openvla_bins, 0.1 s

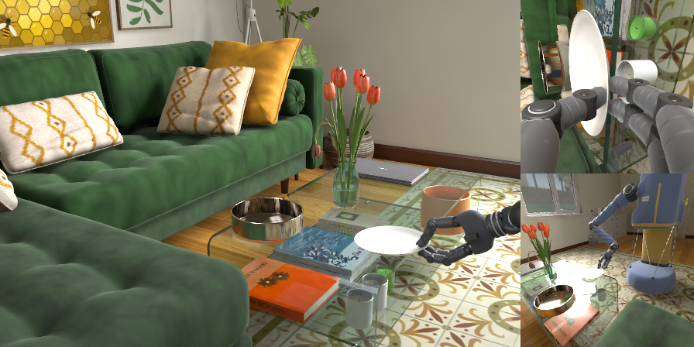R 434 190 1389, -70 35 62, 43 90 -2, 0, tips 0 -10 176, 15 10 178, -15 10 178. Camera 627, -2 -95 -30

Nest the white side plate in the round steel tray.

128 119 125 128 128 128 1 128 128 128 128 128 128 128 128 128
